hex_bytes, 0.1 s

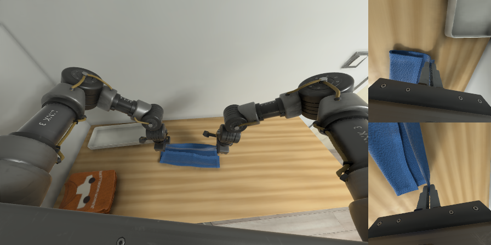R 186 635 361, 2 96 26, 9 -26 96, 5. L -112 654 383, 2 96 26, 8 -26 96, 4. Base. Head 5 50. Camera 707, 0 77 64, 100 0 0

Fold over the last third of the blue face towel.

8057B67F17B17E47FCF578017CB7F07B87FD800F52800800800800800
